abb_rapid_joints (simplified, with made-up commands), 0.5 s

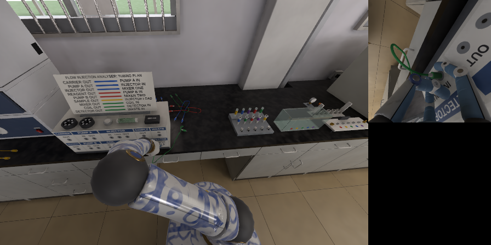R joints -82 45 -45 117 37 12 20, 461 284 46, 47 -3 -88, 88 -4 47, 29, tips 0 29 102, 17 10 147, -17 10 147. Torso joints 545. Base. Head -5 47. Camera 20 144 749, 68 -6 -73, -9 -100 0
MoveAbsJ [-81.9,45.3,-44.7,117.0,36.7,12.3,19.7], v10, fine, tool0;
g_MoveTo 29.1;
Set_thumb [0.0,28.5,102.1];
Set_index [17.0,9.6,146.7];
Set_middle [-16.9,9.9,146.7];
Set_torso [544.7];
Set_base [0.0,0.0,0.0];
Set_head [-5.0,47.0];

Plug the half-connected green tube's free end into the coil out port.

MoveAbsJ [-90.7,41.2,-53.5,119.3,33.4,17.8,22.8], v100, fine, tool0;
g_MoveTo 28.7;
Set_thumb [0.0,28.4,101.8];
Set_index [16.9,9.4,146.8];
Set_middle [-16.8,9.9,146.8];
Set_base [0.1,0.0,0.0];
